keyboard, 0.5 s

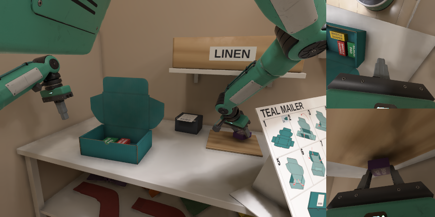R 366 333 834, 55 75 38, -57 0 82, 50. L -400 245 763, 21 98 3, -94 20 26, 0. Base. Camera 377, 0 26 97, 100 -2 0

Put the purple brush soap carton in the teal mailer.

R> a110 r18 s80 q5 x2 L> z2
